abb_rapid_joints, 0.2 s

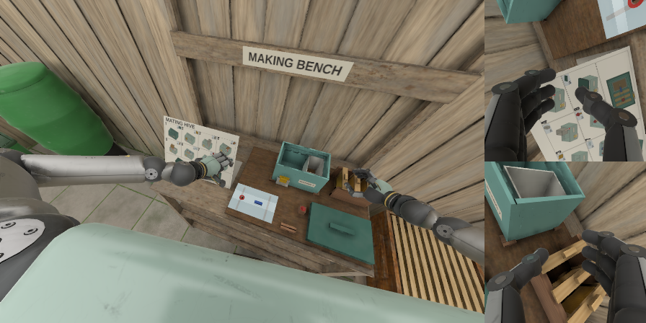R joints 18 80 -57 102 1 1 118, 563 -392 182, 75 36 -56, 66 -52 55, 43, tips 0 -31 145, 23 30 146, 0 30 146, -23 30 146. L joints 56 69 -94 132 -10 -44 69, 496 172 226, 67 -31 -67, -49 49 -72, 25, tips 0 22 145, 23 -21 147, 0 -21 147, -23 -21 147. Torso joints 927. Base. Head 12 54. Camera 125 14 804, 57 12 -81, 20 -98 0
T_ROB_R: MoveAbsJ [17.5,80.1,-56.7,102.3,0.9,0.8,117.6], vmax, fine, tool0;
T_ROB_R: g_MoveTo 43.3;
T_ROB_R: Set_thumb [0.0,-31.4,145.2];
T_ROB_R: Set_index [23.0,29.6,146.3];
T_ROB_R: Set_middle [0.0,29.6,146.3];
T_ROB_R: Set_ring [-23.0,29.6,146.3];
T_ROB_L: MoveAbsJ [56.4,69.0,-93.9,131.8,-9.6,-43.8,69.4], vmax, fine, tool0;
T_ROB_L: g_MoveTo 25.4;
T_ROB_L: Set_thumb [0.0,22.3,144.7];
T_ROB_L: Set_index [23.0,-20.8,146.7];
T_ROB_L: Set_middle [0.0,-20.8,146.6];
T_ROB_L: Set_ring [-23.0,-21.0,146.7];
Set_torso [927.3];
Set_base [0.0,0.0,0.0];
Set_head [11.6,54.2];

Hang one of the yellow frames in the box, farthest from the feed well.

T_ROB_R: MoveAbsJ [24.5,77.8,-54.8,97.4,-15.9,5.8,118.0], vmax, fine, tool0;
T_ROB_R: g_MoveTo 43.9;
T_ROB_R: Set_thumb [0.0,-32.1,145.1];
T_ROB_R: Set_index [23.0,29.9,146.2];
T_ROB_R: Set_middle [0.0,29.9,146.2];
T_ROB_R: Set_ring [-23.0,29.9,146.2];
T_ROB_L: g_MoveTo 25.5;
T_ROB_L: Set_thumb [0.0,22.4,144.7];
T_ROB_L: Set_index [23.0,-20.6,146.6];
T_ROB_L: Set_middle [0.0,-20.9,146.5];
T_ROB_L: Set_ring [-23.0,-21.1,146.7];
